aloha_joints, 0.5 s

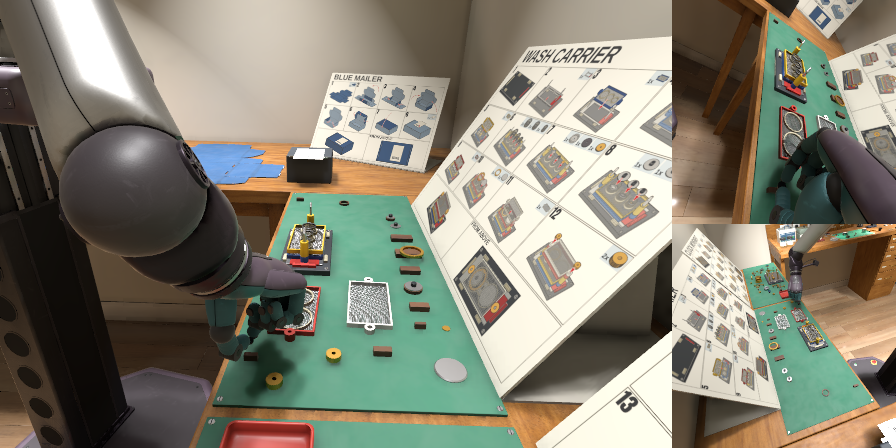R joints 41 76 7 59 28 67 -135, 532 -251 904, 0 0 -100, 18 98 0, 0, tips 17 35 106, 19 56 108, 7 44 69, -10 41 61, -21 40 55. Torso joints 855. Base. Camera 690 -547 1186, -21 89 -39, 97 24 3
[0.724, 1.323, 0.117, 1.024, 0.485, 1.170, -2.350, 0.00, 0.017, 0.035, 0.106, 0.019, 0.056, 0.108, 0.007, 0.044, 0.069, -0.010, 0.041, 0.061, -0.021, 0.040, 0.055, 0.855, 0.000, 0.000, 0.000]

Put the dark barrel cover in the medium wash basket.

[0.709, 1.242, 0.130, 1.127, 0.493, 1.136, -2.337, 0.00, 0.018, 0.040, 0.104, 0.020, 0.052, 0.106, 0.007, 0.044, 0.066, -0.010, 0.042, 0.059, -0.021, 0.041, 0.053, 0.855, 0.000, 0.000, 0.000]
